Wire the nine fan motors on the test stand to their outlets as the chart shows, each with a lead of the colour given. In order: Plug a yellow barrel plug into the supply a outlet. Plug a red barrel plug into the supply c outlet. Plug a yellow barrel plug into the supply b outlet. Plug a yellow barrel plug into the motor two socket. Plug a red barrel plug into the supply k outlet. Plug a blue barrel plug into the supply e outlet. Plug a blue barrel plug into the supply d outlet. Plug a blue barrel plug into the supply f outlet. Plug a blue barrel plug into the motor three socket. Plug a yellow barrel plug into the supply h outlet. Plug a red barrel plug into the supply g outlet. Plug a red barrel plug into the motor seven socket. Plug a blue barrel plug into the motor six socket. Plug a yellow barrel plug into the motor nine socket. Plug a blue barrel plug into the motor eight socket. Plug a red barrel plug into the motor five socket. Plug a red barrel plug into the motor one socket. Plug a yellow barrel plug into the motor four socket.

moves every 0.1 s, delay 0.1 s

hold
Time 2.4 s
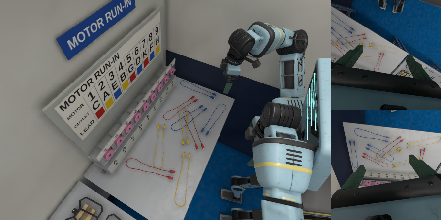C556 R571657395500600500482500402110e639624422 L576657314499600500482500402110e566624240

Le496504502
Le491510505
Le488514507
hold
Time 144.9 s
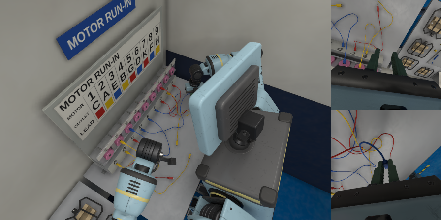C556 R545739432500598483600500505012e619665449 L482694307490599504464500407030e469657232

R475491486499549501500e488486498
R478493486499548501500e488488498
R478492486499546500500
R476494487498546501500
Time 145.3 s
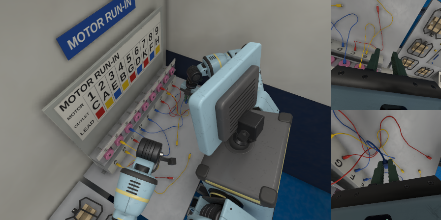C556 R534735426488598486578501438012e613660449 L483694307490599504464500407030e469657232

R474495488497546503500
R473495491497543508500
R472495494497539512500e493496499
R472495496497535515500e491497498
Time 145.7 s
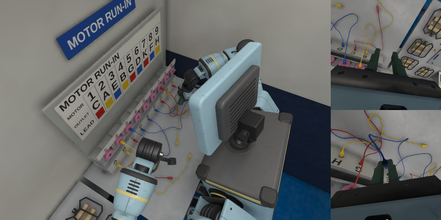C556 R523733421475597495525501403012e606654447 L482694307490599504464500407030e470657232

R472495499499533514500e487494498
R472495500500531513500e482502500
R466495503501531511500e471510501
R455495508501530509500e455506495
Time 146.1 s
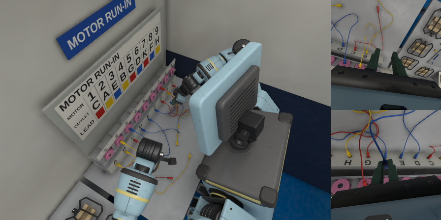C556 R511731421457590511477501403012e600653447 L483694307490599504464500407030e469657232

R450495512501524505500e450498489
R456496512501512502500e462496489
R470496510e478499493
R487498506
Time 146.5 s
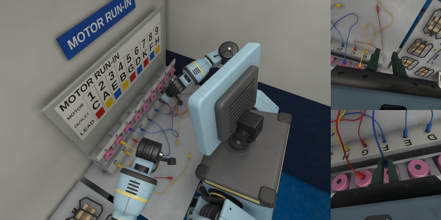C556 R491729426457587525451500413012e581654443 L482694307490599504464500407030e469657232

hold
hold
hold
hold
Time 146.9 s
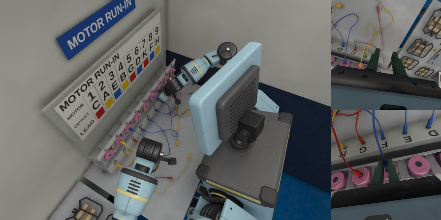C556 R490728427456586525452500413012e579654442 L483694307490599504464500407030e469657232

hold
hold
R500500500500501500500
R498500501
R496500502
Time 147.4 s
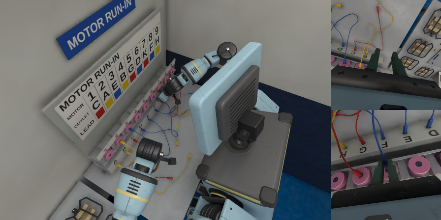C556 R490728427456586525451500413012e579654442 L483694307490599504464500407030e469657232

R495500503
R495500503
R495500503
R495500503
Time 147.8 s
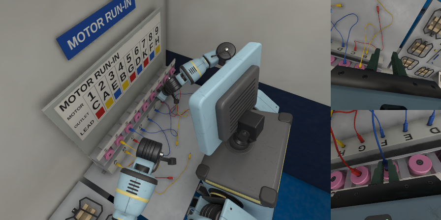C556 R488728428456587525451500413012e578654442 L483694307490599504464500407030e469657232

R494499502500500500500
R494500503
R493500504
R491500504
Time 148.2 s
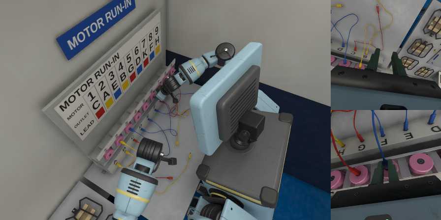C556 R487728429458587525450500413012e577654441 L483694307490599504464500407030e469657232

R490500505
R489500506
R490500505
R488500506
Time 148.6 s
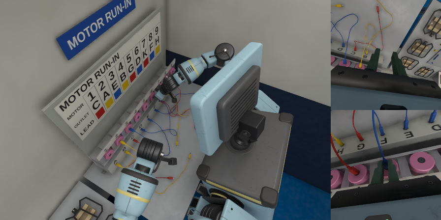C556 R485728430458588524451501413012e575654441 L483694307490599504464500407030e469657232

R498501501500500500500
R498500501501500502500
hold
R497500501500500501500
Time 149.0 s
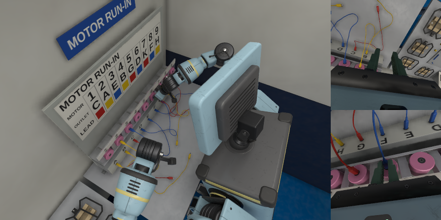C556 R485729430458587525450501413012e575654441 L482694307490599504464500407030e469657232

R497500501
hold
hold
R498499500500500502500
R500499500
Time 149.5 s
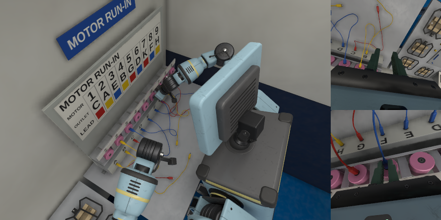C556 R485729430458588525450501413012e575654441 L483694307490599504464500407030e469657232

hold
R500499499
hold
hold
R500499499501500500518
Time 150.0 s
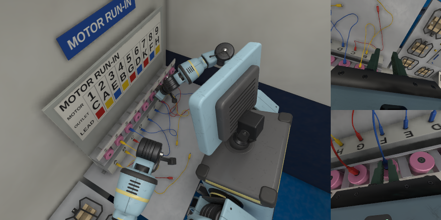C556 R485729430457587525450500413012e576654441 L482694307490599504464500407030e469657232

hold
R501500500500500500500
hold
R502497500
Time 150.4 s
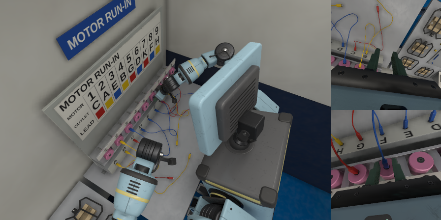C556 R485728429457587525450500413030e576654441 L483694307490599504464500407030e469657232

R506489497
R513483492500499500500
R523487485500497500500
R534494477499492497500
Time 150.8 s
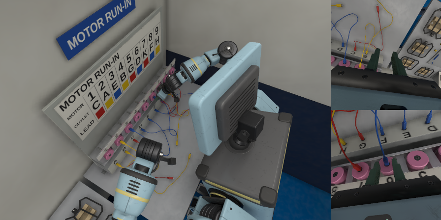C556 R489723427457587524451500413030e579652441 L482694307490599504464500407030e469657232

R545500467497483491500e527499507
R548504461495475485500e523501506
R542509461495468478500e505500501
R532513463497462477500e489500497
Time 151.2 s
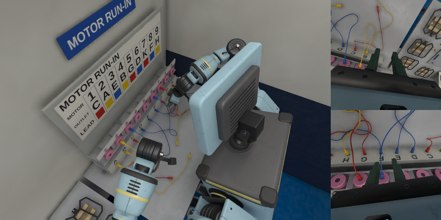C556 R508724413466594509478501403030e590650444 L483694307490599504464500407030e469657232

R520517463499457484500e483505498
R512521465500455493500
R505524469500454498500
R499527471499454500500
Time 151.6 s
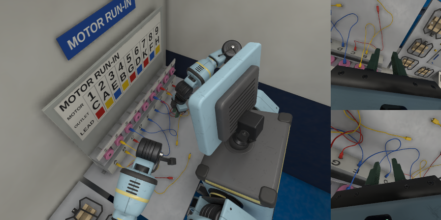C556 R516732398484599494540501408030e584652443 L482694307490599504464500407030e469657232

R495530472497454503500
R496532471492457506500e486530504 Le500500501
R501531471484462509500e501541511
R506532471479466510500e506543511
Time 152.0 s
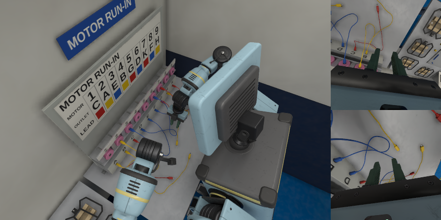C556 R514745385488597477588499452030e575661443 L482694307490599504464500407030e469657232

R510541472482471507500e496536504
R511548474488477504500e483528496
R507544483494487502500e481519493
R504534493e487514495
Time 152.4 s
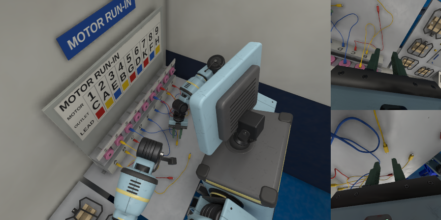C556 R519763374495587452599500489030e573676445 L483694307490599504464500407030e470657232

R502518499e495507498
R501506500
hold
hold
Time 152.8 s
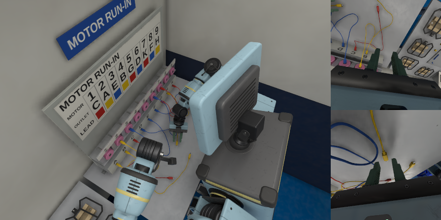C556 R519769373495587451600500491030e569680443 L483694307490599504464500407030e469657232

R501502498500502500491
R501505497499503500500
R501507498
R500508499500501500500
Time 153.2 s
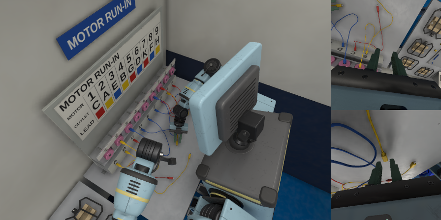C556 R519771372494587450599500488021e569680443 L483694307490599504464500407030e469657232

R500509500
R500510500
hold
R500502500
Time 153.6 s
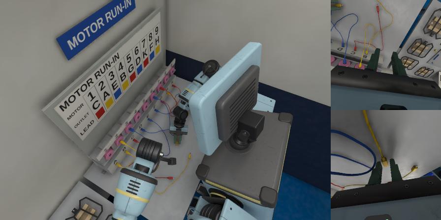C556 R520775372494587451599500487021e568683443 L482694307490599504464500407030e469657232

hold
R500500500500500500479
hold
hold
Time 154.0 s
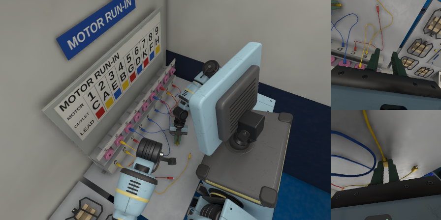C556 R519775372494587451599500487012e568683442 L483694307490599504464500407030e469657232

hold
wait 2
R500493500
R500485501
R500472503500501500500
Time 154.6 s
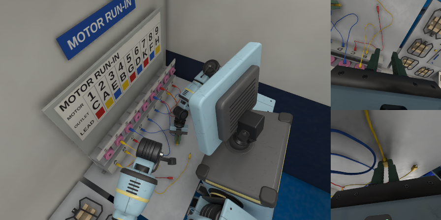C556 R519773372493587451599500487012e568682443 L482694307490599504464500407030e469657232

R501461507501503499500
R501453521507513498500
R503451535513524496500
R505457549519531492500
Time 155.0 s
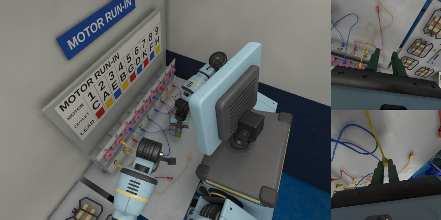C556 R520755378489590458597500474012e574671445 L482694307490599504464500407030e469657232

R508465558521535488500e522458495
R510472563515537490500
R513476565507538494500
R517481565502538498500
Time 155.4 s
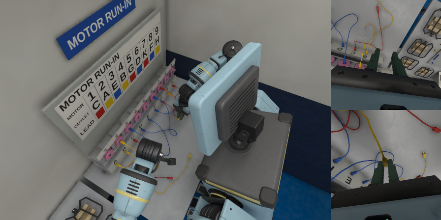C556 R523741402487598486571500429012e587653445 L482694307490599504464500407030e469657232

R519485565501537499500
R519488566501537499500
R517490567500536500500e542516503
R512491568500536506500e542523502
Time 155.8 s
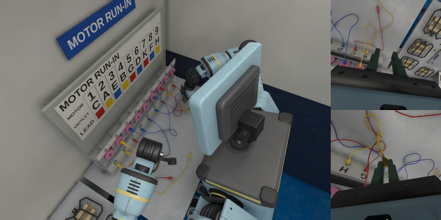C556 R531734430483598495524499403012e609655447 L483694307490599504464500407030e469657232

R507492570501535512500e541529501
R501493572503535519500
R496492573506533522500
R487494568506527517500
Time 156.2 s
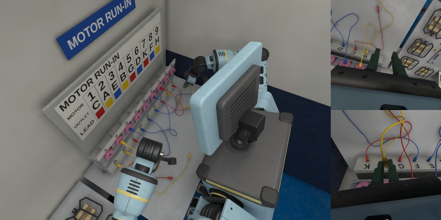C556 R533731459464593510473500404012e627666448 L483694307490599504464500407030e470656232

R478494561504519509500
R474496546502510504500
R475497530
R485499515
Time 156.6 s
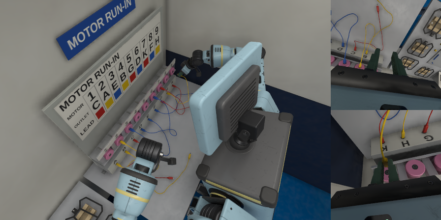C556 R524729482456587523451499413012e622664448 L482694307490599504464500407030e470657232

R495499505501500500500
R500500501
hold
hold
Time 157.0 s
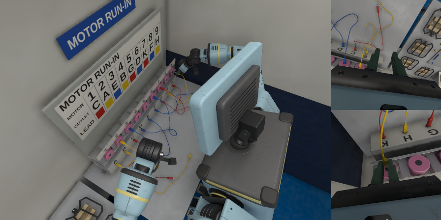C556 R522728484456587524451500413012e617662449 L483694307490599504464500407030e470657232

hold
hold
R501501500
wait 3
R499500501500500499500
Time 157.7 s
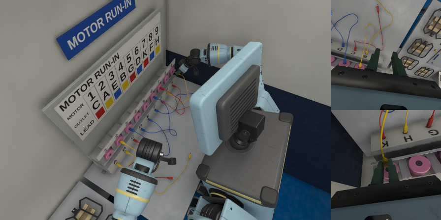C556 R522729484456587524451500413012e617662449 L483694307490599504464500407030e470657232

R497499501499500497500
R495499501499500497500
R495499502499500498500
R496500503
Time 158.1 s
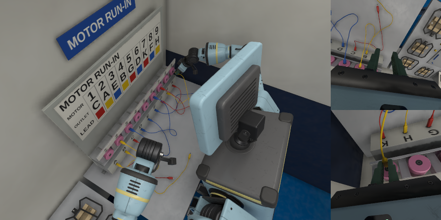C556 R521728484459588523451500413012e614661449 L482694307490599504464500407030e470657232

R495500503
R494500502
R494499503
R494500503
